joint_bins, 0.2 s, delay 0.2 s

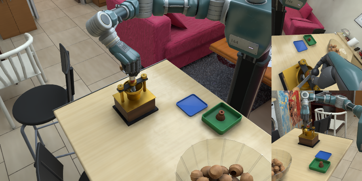R joints 97 43 -86 66 129 -97 -82, 567 -183 210, -1 1 -100, -37 93 1, 10, tips 15 29 124, 15 65 125, 7 43 73, -10 41 65, -21 39 58. Torso joints 681. Camera 1013 424 796, -45 -59 -67, -76 65 -7

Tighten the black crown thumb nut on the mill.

135 144 120 151 125 162 173 0 128 129 128 128 127 128 128 128 127 128 128 127 128 128 127 125
